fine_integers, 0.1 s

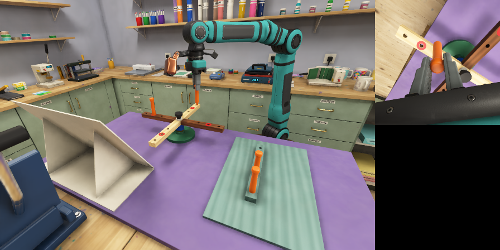R 590 -309 205, 0 0 -100, 58 82 1, 19. Camera 1284 119 440, -72 -51 -47, -56 83 -5
59040,-30894,20504,9487,29923,90,1933

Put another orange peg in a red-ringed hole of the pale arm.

57427,-34582,19544,9856,29804,-51,1017
